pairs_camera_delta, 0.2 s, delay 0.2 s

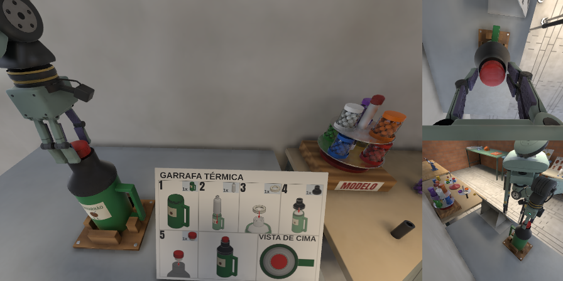R -312 14 402, 0 81 58, 6 58 -81, 59. Base. Camera 573, 0 -81 -59

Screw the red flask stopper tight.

position x=+0 y=+0 z=+0 rotation rx=+0.2 ry=-42.4 rz=-30.8 | base forward=+0 left=+0 turn_left=+0.0
